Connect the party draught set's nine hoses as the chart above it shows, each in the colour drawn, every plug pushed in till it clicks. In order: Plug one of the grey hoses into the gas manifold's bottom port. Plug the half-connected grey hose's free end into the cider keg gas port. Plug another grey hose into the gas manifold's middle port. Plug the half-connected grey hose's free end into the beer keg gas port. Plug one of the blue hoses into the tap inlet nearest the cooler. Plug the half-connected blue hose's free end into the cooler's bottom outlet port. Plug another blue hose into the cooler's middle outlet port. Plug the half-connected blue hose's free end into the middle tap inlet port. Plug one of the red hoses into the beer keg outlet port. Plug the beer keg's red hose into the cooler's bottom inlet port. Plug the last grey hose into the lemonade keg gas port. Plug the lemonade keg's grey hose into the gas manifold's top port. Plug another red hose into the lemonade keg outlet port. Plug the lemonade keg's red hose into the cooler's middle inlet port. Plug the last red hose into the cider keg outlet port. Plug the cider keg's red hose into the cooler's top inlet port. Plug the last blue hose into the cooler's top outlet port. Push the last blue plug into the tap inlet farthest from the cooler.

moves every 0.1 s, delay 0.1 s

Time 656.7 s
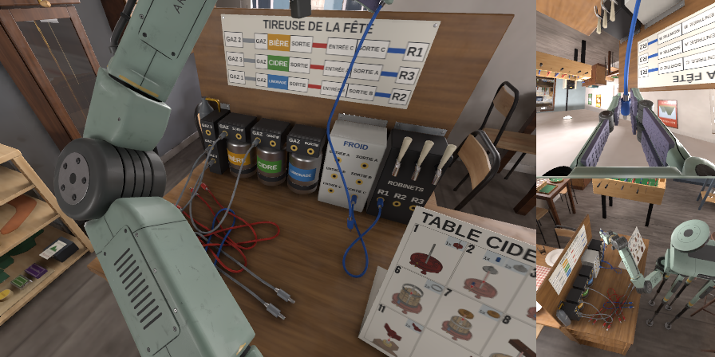C539 R537501371584539539458500591014e447549307

R459517516498490504500
R474522507497491506500
R483528501496492507500e485502484
R485529499495492507500
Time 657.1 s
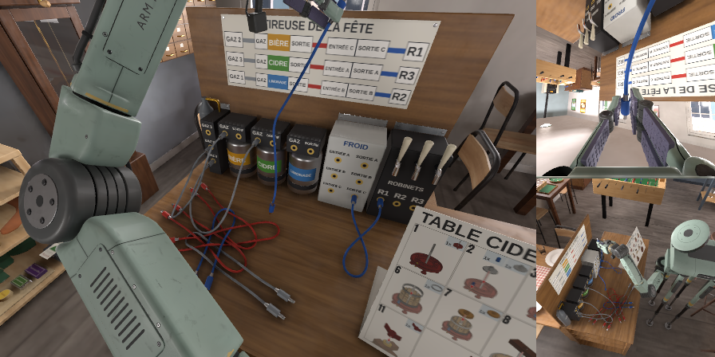C539 R524510375575546548446500584014e440551301

R485529498495492507500
R486529498494492508500
R487532496493493509500e491497486
R490535492492493510500e492494485
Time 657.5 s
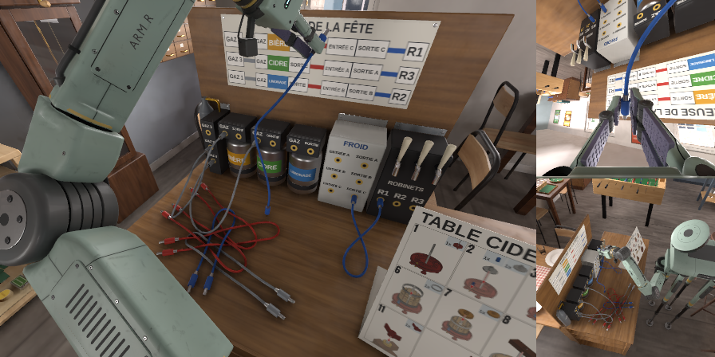C539 R518523374564557552437500578014e436551295

R503540483490494512500e496491488
R516544476488495513500e501488493
R523543474489496512500e503486495
R523538476490497510500e505486497
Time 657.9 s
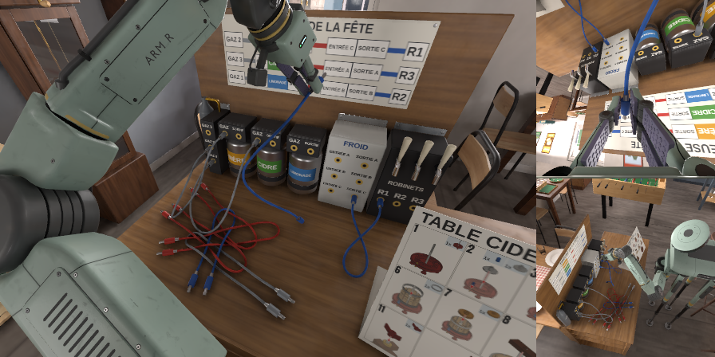C539 R522540366549574547431500572014e435547291

R520532479491497508500e507492504
R518529481492498507500e508502513
R520538477492498507500e506505513
R525550473491497508500e508504514
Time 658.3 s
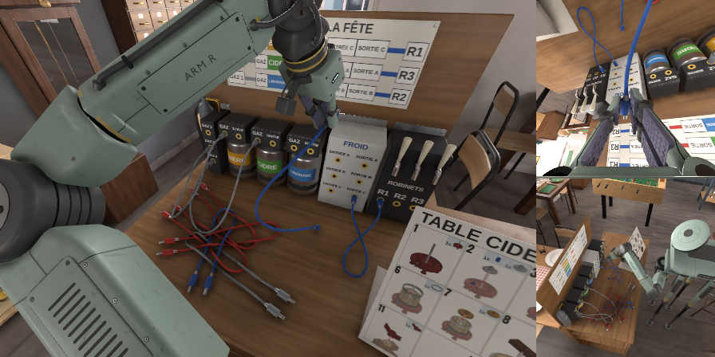C539 R530554357538583539428500570014e437546294

R532562479488490510500e521506530
R538569492485484512500e538509548
R540568507485482511500
R537560517487483509500e549509545
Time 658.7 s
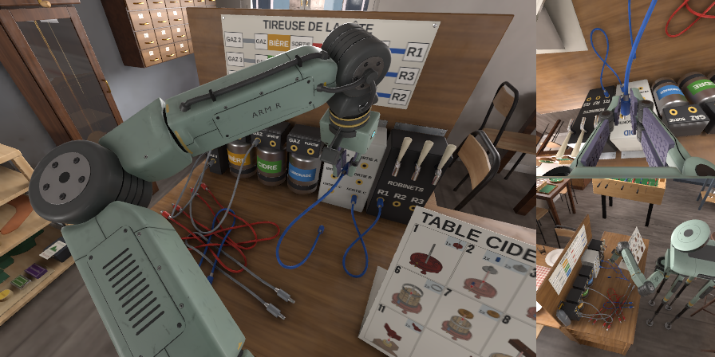C539 R545581353518594528416500555014e451548310

R533553524491485506500e546520541
R531549528494489503500e540522533
R526540530497493501500
R521529529499496500500
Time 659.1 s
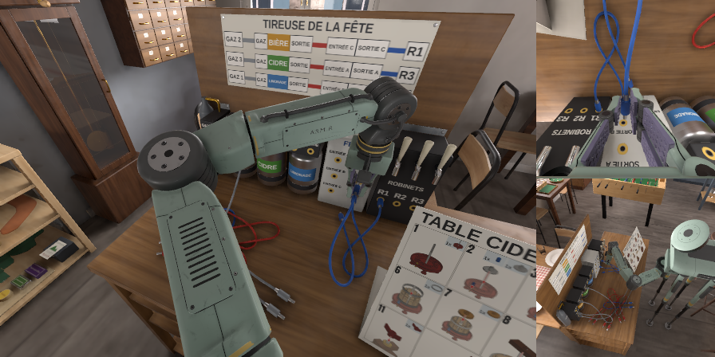C539 R558602363508598519408499540014e468556324

R515518526
R509510520
R503503511
hold
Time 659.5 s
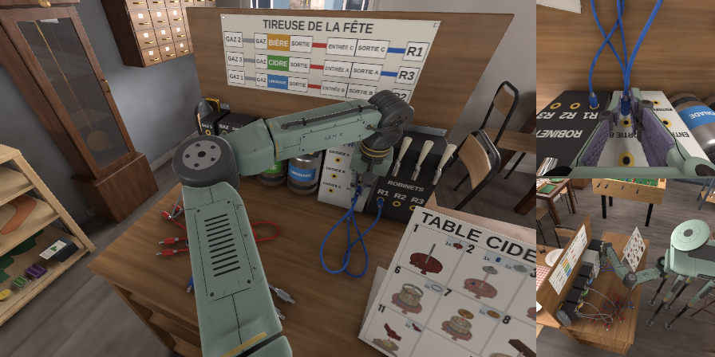C539 R562607371508598519408500538014e474559328

hold
R500499501
hold
hold
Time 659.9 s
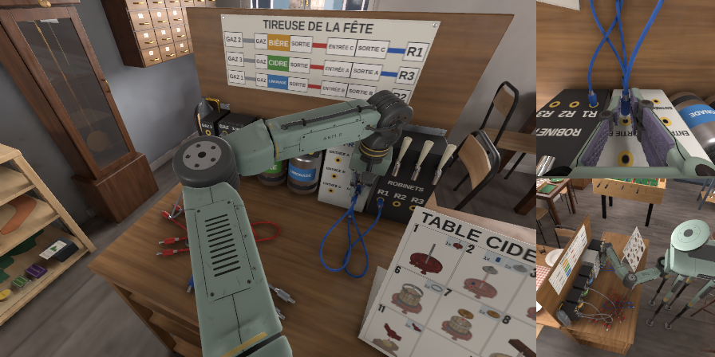C539 R562607372508598519408500539014e474559327

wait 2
R501499502499498500500
R502499503499496500500
R502499504499497501500
R502500505
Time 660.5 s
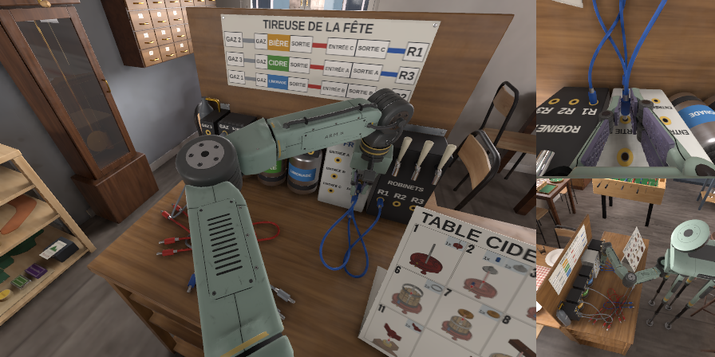C539 R563607373507598519406500535014e476559328

R503500506500500500500
R503500507
hold
hold
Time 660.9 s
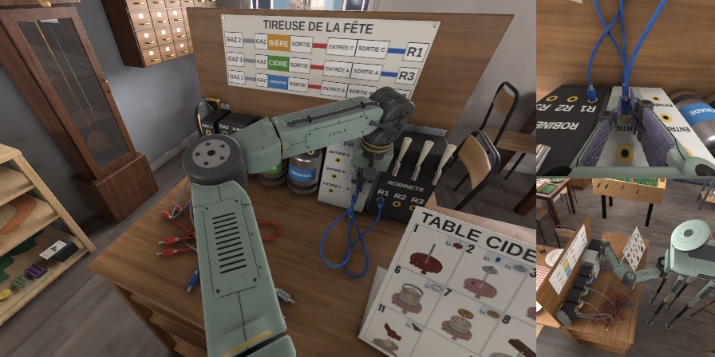C539 R564607375506598518406500535014e477560329

hold
hold
R502500505
R504500509e505498501
R505500512e508498502
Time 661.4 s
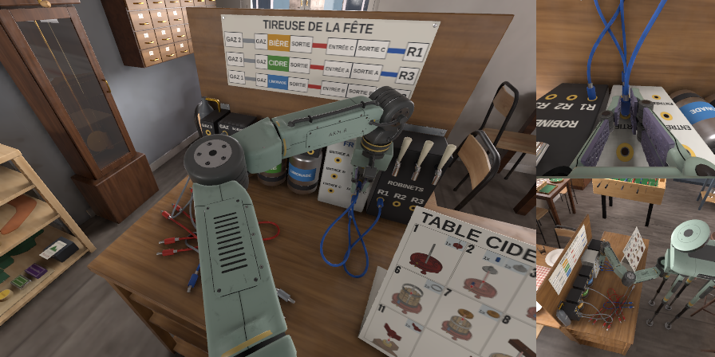C539 R564607376506598517406500535014e479559329

R506500514e507499502
R505501513
R504500509
R502500504
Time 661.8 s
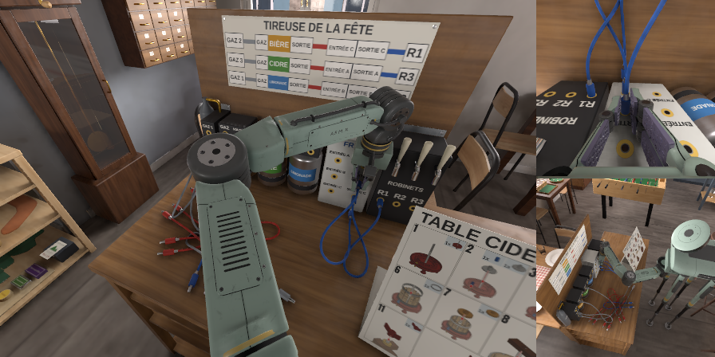C539 R565607377507598519407500536014e479559330

R500500500
R500500499
R500500499
hold
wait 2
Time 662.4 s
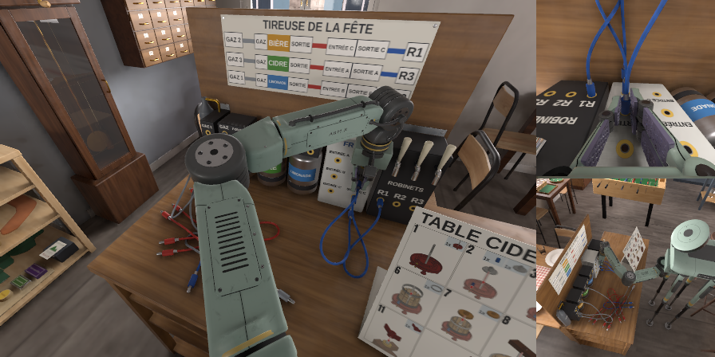C539 R564607377507598519406500535014e478559329

R500500499499500500516
hold
hold
hold
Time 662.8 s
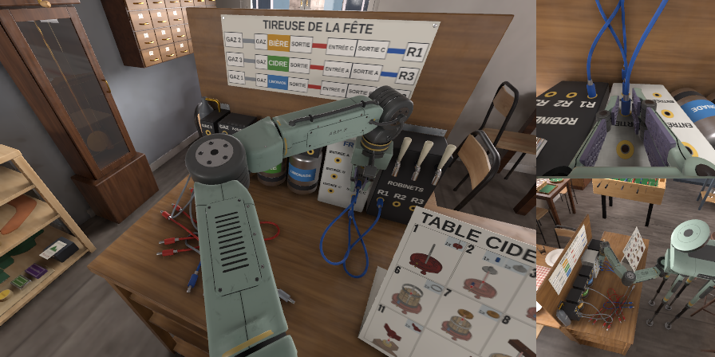C539 R565607376507598518406500535024e478559329

hold
hold
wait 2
R498489495
R494480490499500499500
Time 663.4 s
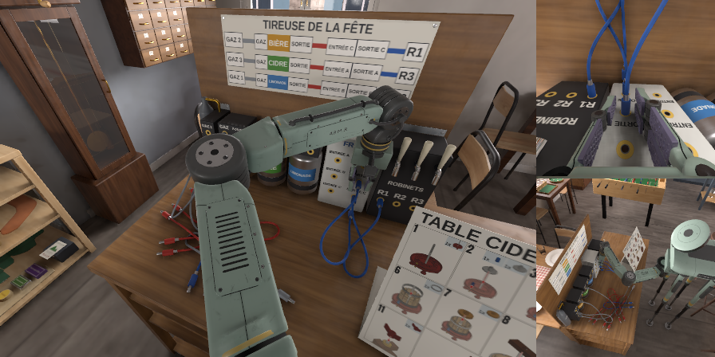C539 R564606376507598518406500535030e478559329

R485481486495499492500
R476492485490497484500e456517486
R470507488487496477500e445536482
R469517491486496474500e445551479
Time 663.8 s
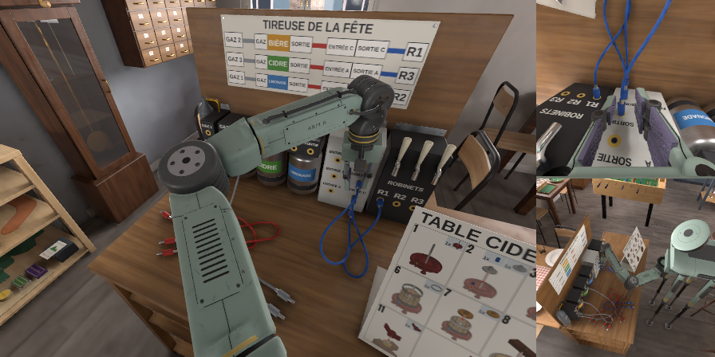C539 R556601370525596508407521531030e463564324

R468523492485497473500
R471524492486498474500
R478530492488498475500
R489535491490498477500e480563473
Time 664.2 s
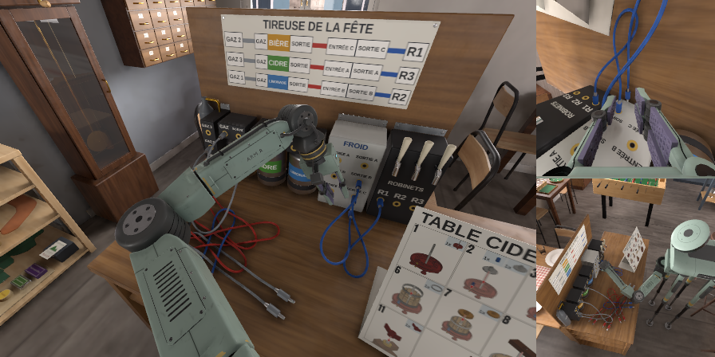C539 R544612367559581492422559520030e445591313

R506535492494499485500
R519531494497500494500
R521524496
R516517497500500500500
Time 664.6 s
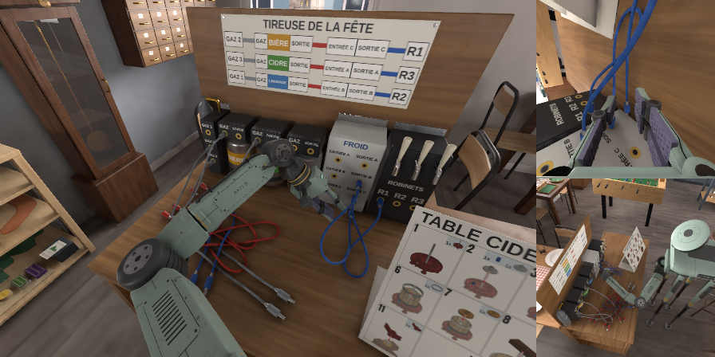C539 R549624364569571488431570515030e445605310

R507508499
hold
R500500500
hold
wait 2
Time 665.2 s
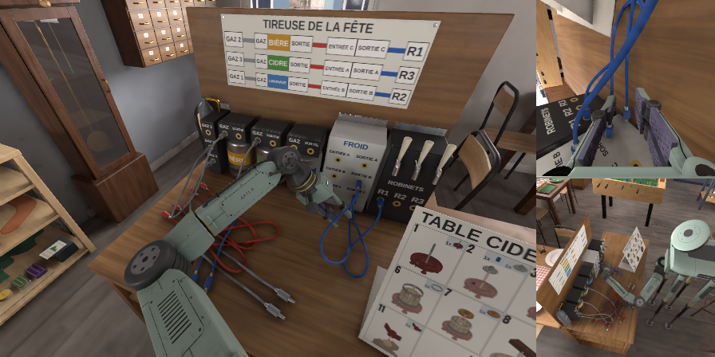C539 R551626364569571489431570516030e446607310

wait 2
R502502500500500500484
R505504500
R508508500
R511511500
R512513500499501500500e507502505
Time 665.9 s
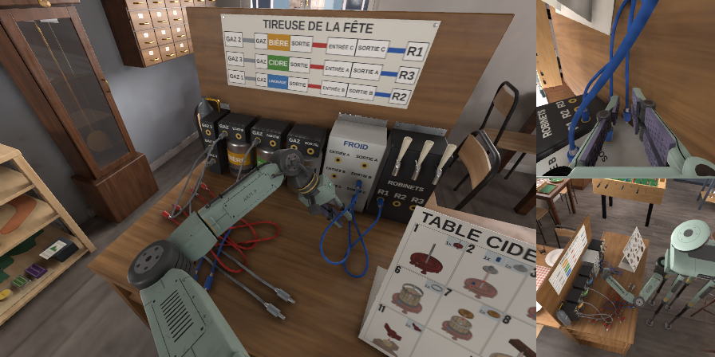C539 R554629364569571489431570516014e448608311

R512512500
R509509500
R506507500
hold
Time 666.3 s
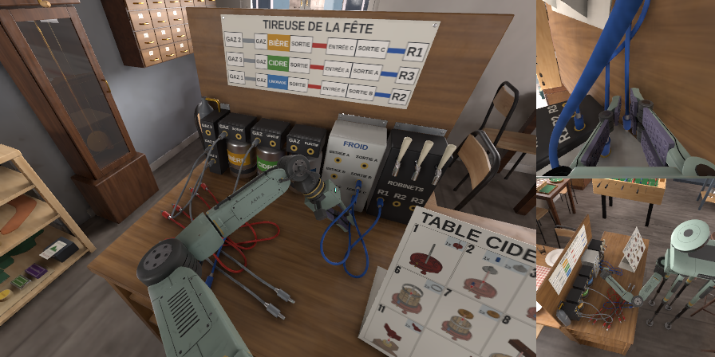C539 R558634364569571487431571516014e450609312

R501501500500500501500
R500500500
hold
R500500500500500500486
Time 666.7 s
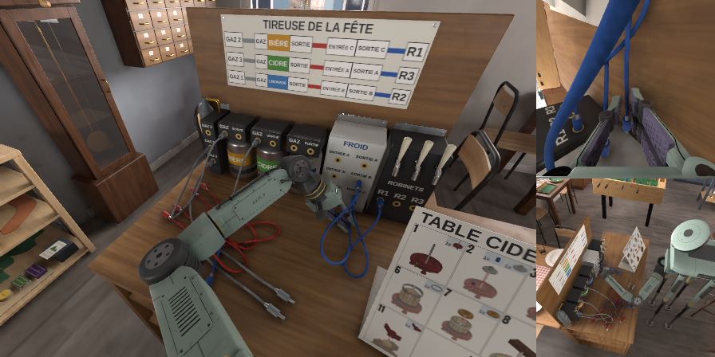C539 R558634364569571487430570516014e450609312

R500500500
hold
hold
hold
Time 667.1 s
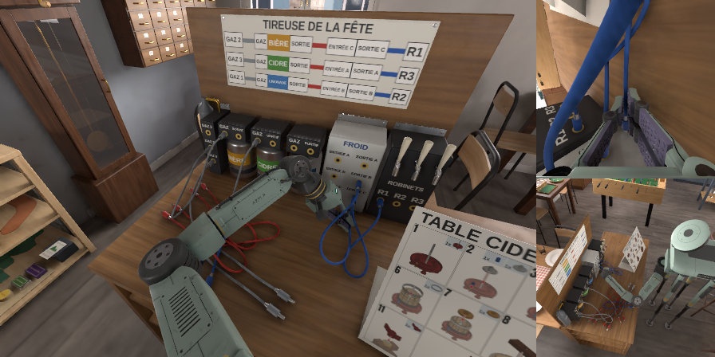C539 R558634364569571487430570516005e450609312

hold
hold
hold
R497498499501499499500
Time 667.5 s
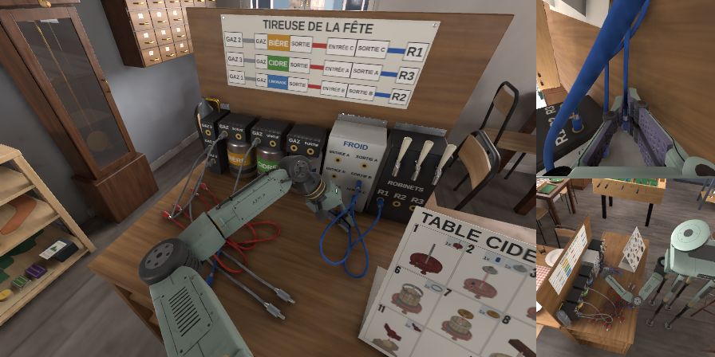C539 R558634364569571487430570516005e450609312

R492496498502497499500
R483491496504493500500
R476488495505490501500
R474489497505486505500
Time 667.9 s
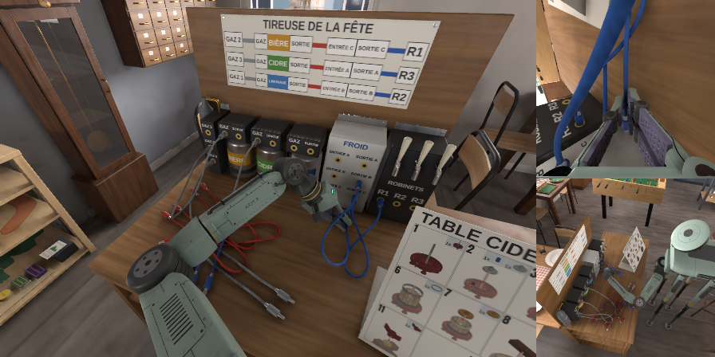C539 R553631363570572495429570514005e447609309

R476493499504484509500e478478485
R478496500504483512500e482469491
R479497501503483513500e487468495
R479497502503482514500
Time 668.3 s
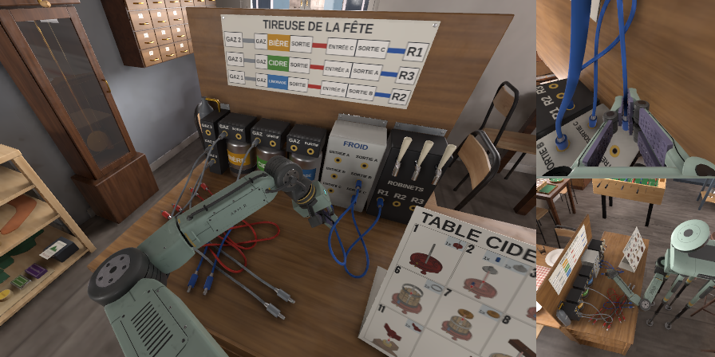C539 R543629363556581517418557498005e436598301

R480498503502482515500
R481500503500483515500
R483502504498484516500
R484504505497485516500
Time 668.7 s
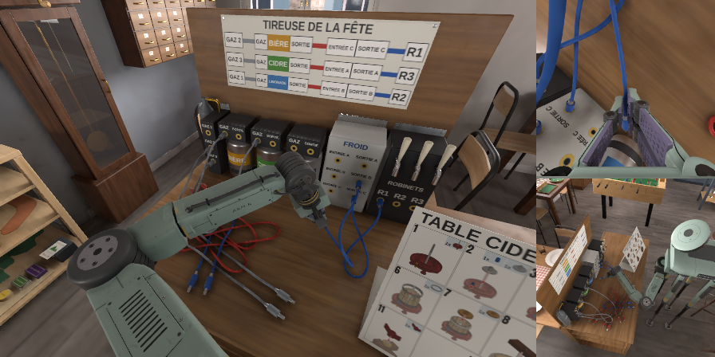C539 R535629364532590529411539477005e436586304

R486505505496486516500
R487506505494487515500
R487507505494487515500e521476519
R488509505493488514500
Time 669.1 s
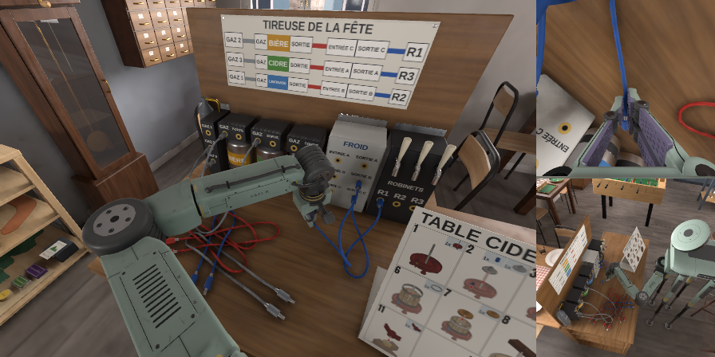C539 R529631366506596525411517458005e443576312

R491511505493489513500
R494510503495492510500
R497508501497495507500
R499504500
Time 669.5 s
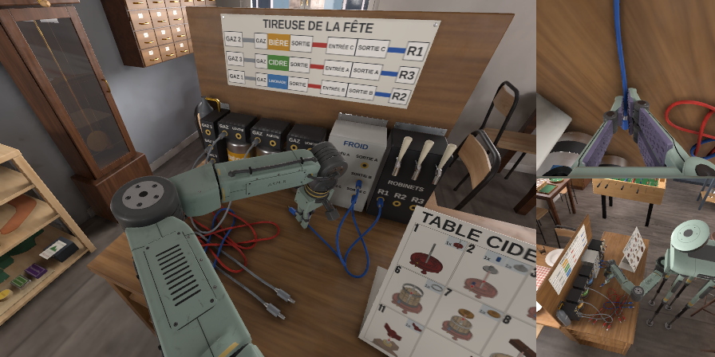C539 R526634367490598518415502447005e450572317

hold
hold
hold
R500500500500500500519
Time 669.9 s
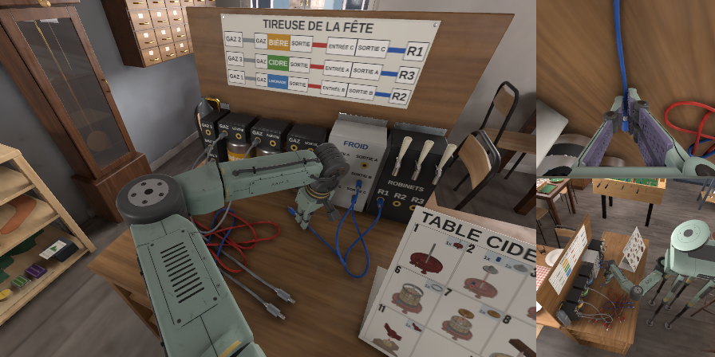C539 R526635367489598518416500446005e451572318

hold
hold
hold
hold
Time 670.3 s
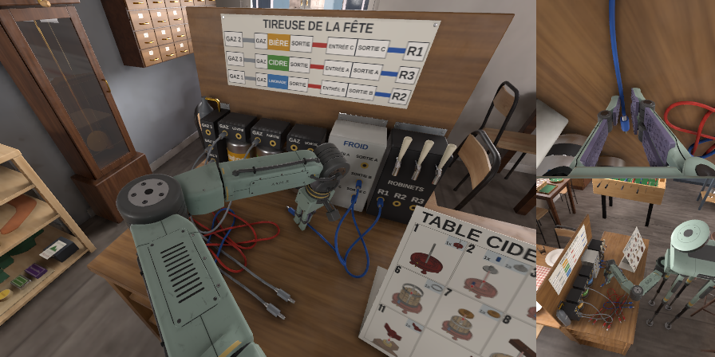C539 R526635367489598518416500446024e452572318

hold
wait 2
R496501509500497500506
R491501518500494500500
R489502522499493500500
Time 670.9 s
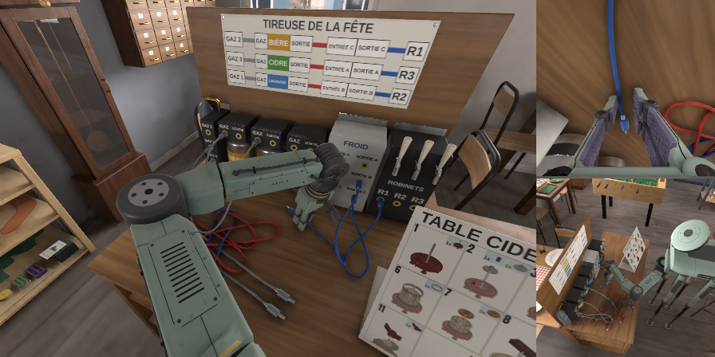C539 R525635370488598518417500444026e452572318

R490501521500493500500
R493501515500495500500e503498502
R496501508500497500500
R498501504
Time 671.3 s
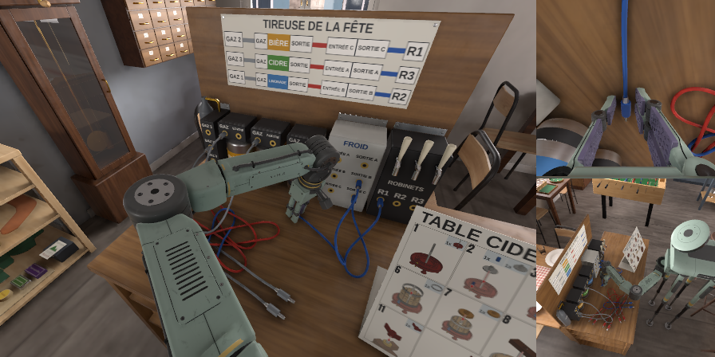C539 R522636377487598515422499437030e453572319

hold
R500501501501500500500
hold
hold
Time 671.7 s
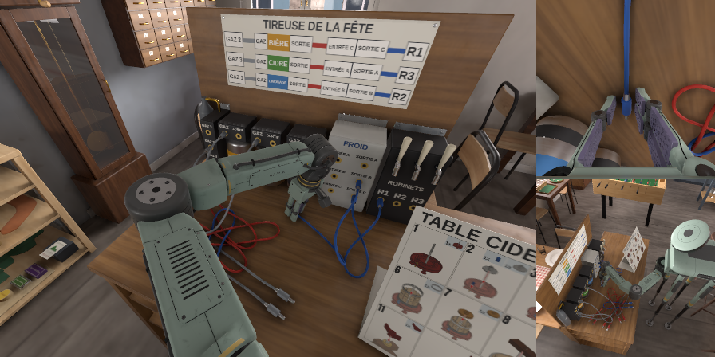C539 R521636378487598515423499436031e453572319

hold
hold
hold
R500501500500500500469
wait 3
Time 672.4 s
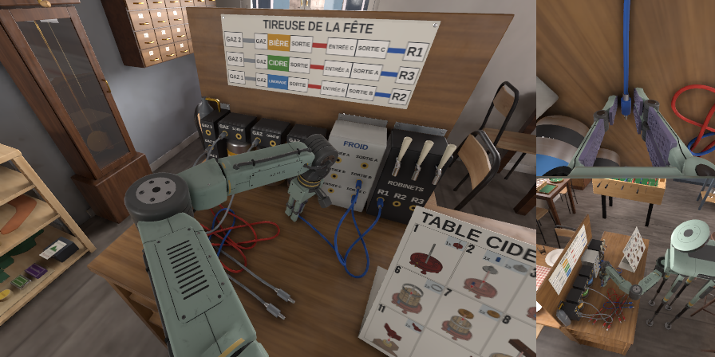C539 R521636378486598515423499436018e454572319

hold
R500500500
hold
hold
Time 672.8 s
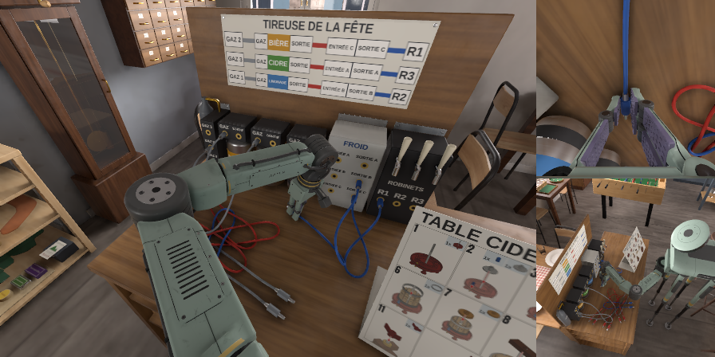C539 R521636378486598515423499436015e453572319

hold
hold
R500486500
R500471500
R502453500500501500500e503476498
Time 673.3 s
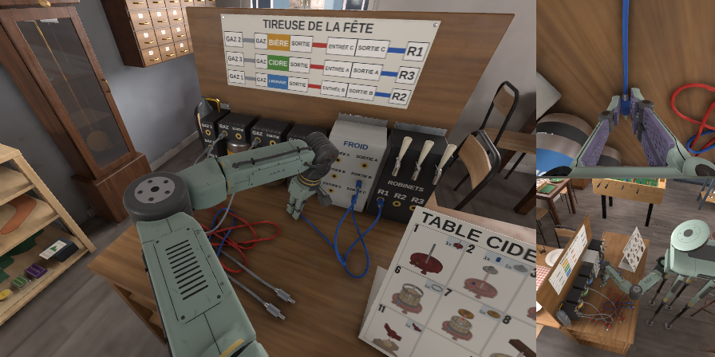C539 R521632377487598516423500436015e453572319

R505443498499502501500e509469500
R517442494496508505500e522466506
R530448488494514509500
R543463482492519513500
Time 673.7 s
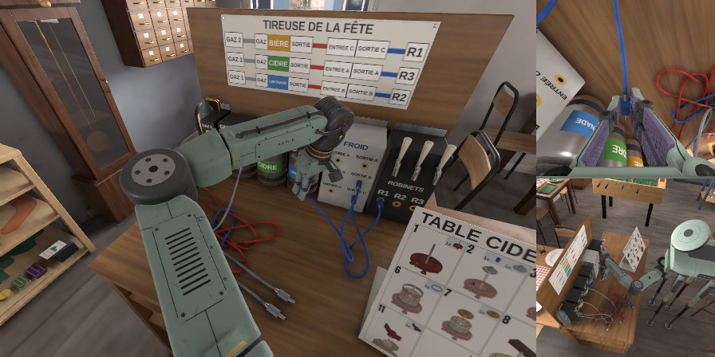C539 R528608375482598513417492445015e461557321

R552475476491523516500
R555488471492526519500e563482518
R554496468494526520500e564486514
R554503467496527520500e567486509
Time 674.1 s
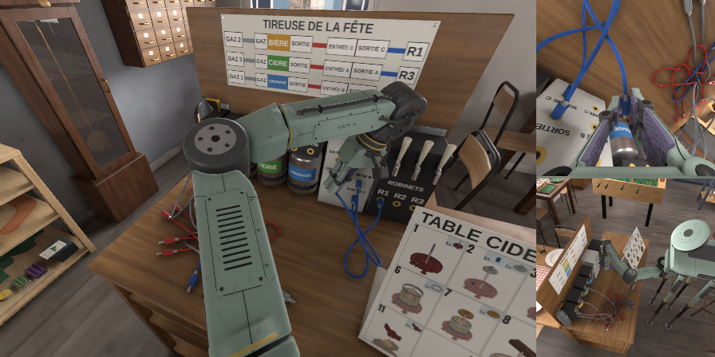C539 R549601363462592513409465479015e487550328

R553510470497525519500e567485502
R553515475499525518500e569492499
R555520479500525518500e571504498
R554527488502523517500e569514496
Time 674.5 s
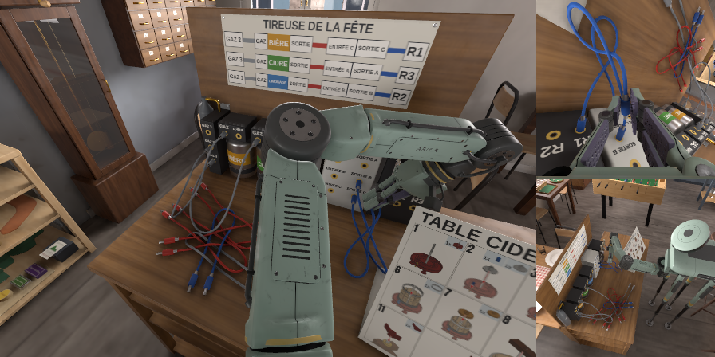C539 R572606353445579528420441511015e516547328

R552530496504521515500e567512490
R544529507504518512500e557508486
R533524517503513508500e540510489
R519516521502507503500
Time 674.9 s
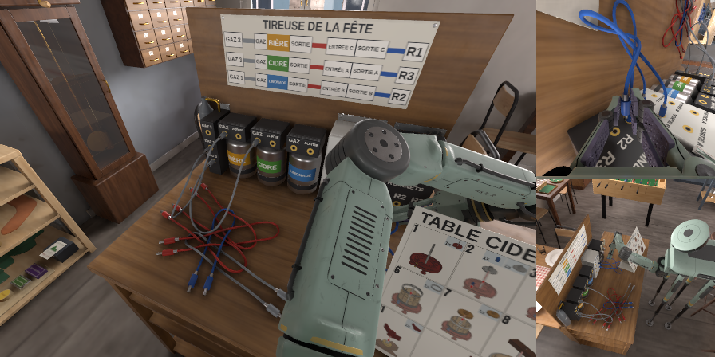C539 R590618354440566545438426526015e539552324

R508510519501503500500
R501504512
R500501505
R500500501
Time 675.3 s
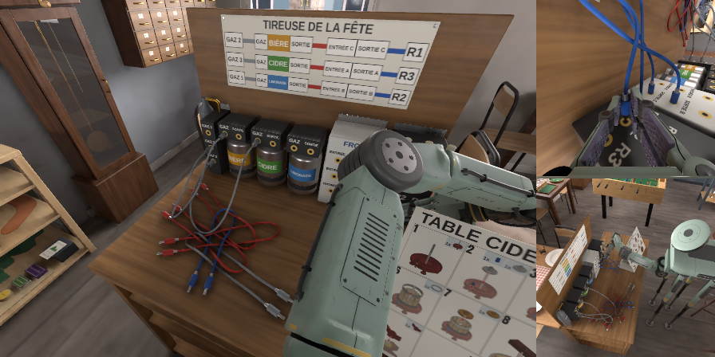C539 R592620359441566548439426527015e542555324

hold
hold
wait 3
R501500502
R502500504
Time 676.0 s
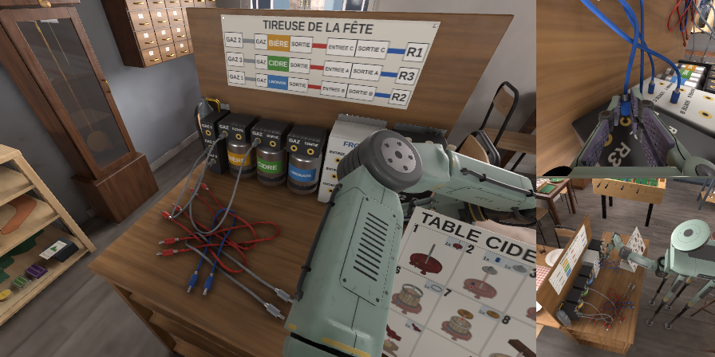C539 R592620360441566547439426527015e541555324

R503500506
R503500506
R503500506
R503500506501501500500
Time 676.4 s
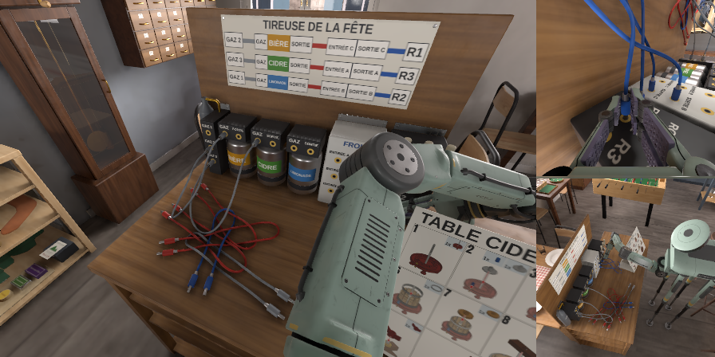C539 R593620362441566547439426527015e543556323

R502500505
hold
hold
hold
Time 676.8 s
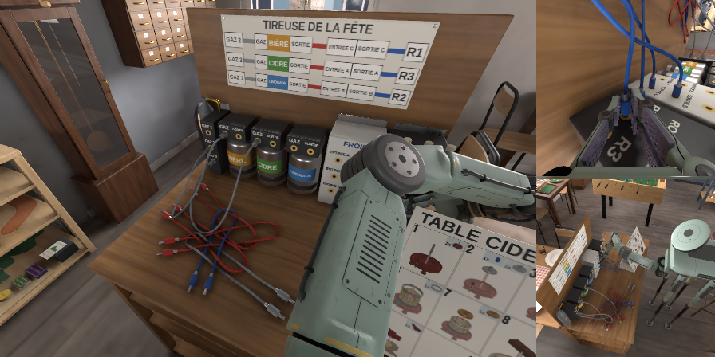C539 R594620363441565548439425527015e543557323

R502500505
R504500509
R505500512
R505500513
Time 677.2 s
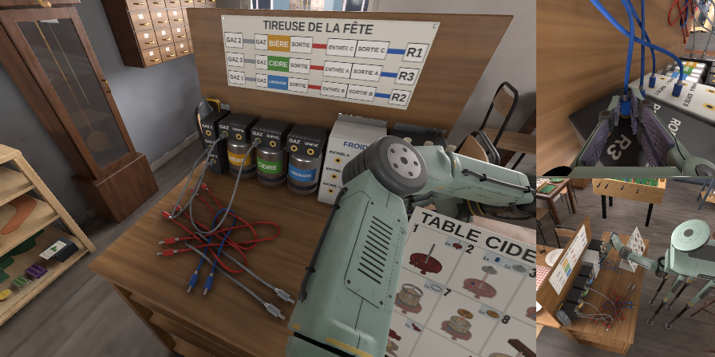C539 R594620364440565546439425527015e545558323

R505501513
hold
R501500504
R499500500e495492500
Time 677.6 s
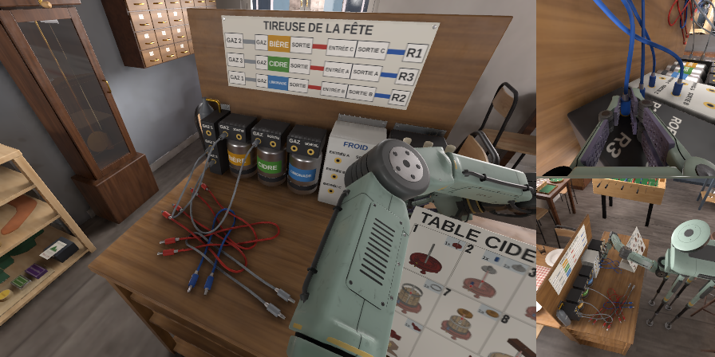C539 R594621365440565546439425526015e545558323

R499500499
hold
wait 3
R500500499
hold
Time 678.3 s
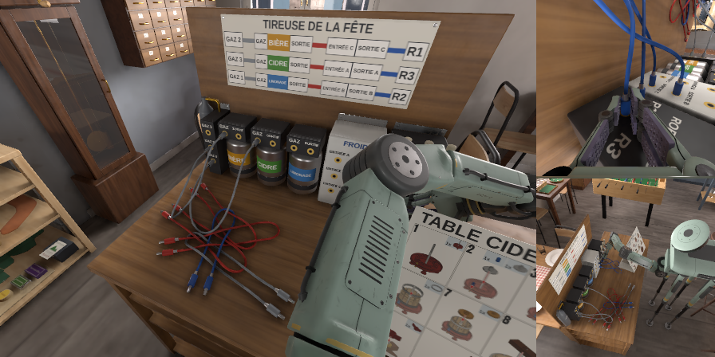C539 R594620365442565548439425526015e544556323

hold
R500500498499500500515
hold
hold
hold
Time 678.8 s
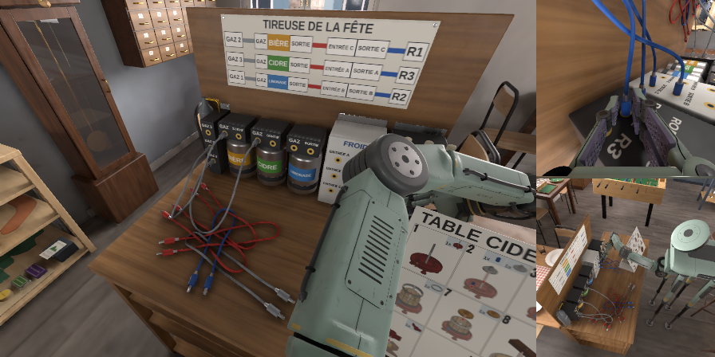C539 R594620364442565548439426527028e544556323

hold
hold
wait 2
R503494489500499499500
R503487477501498498500
